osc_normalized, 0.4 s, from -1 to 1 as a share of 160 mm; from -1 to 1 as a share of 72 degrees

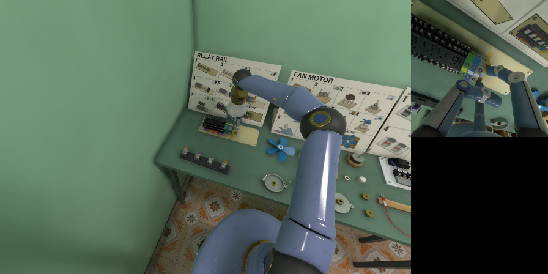R 579 240 55, -2 0 -100, 1 -100 0, 33, tips 0 28 103, 19 11 146, -20 11 147. Base. Head 20 53. Camera 10 177 687, 57 21 -80, 35 -94 0

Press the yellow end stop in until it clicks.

[0.000, 0.001, -0.037, 0.000, 0.000, 0.000, 0.53, 0.000, 0.000, 0.000, 0.000, 0.000, 0.000, 0.009, -0.001, 0.003, 0.000, 0.000, 0.000, 0.000, 0.000]
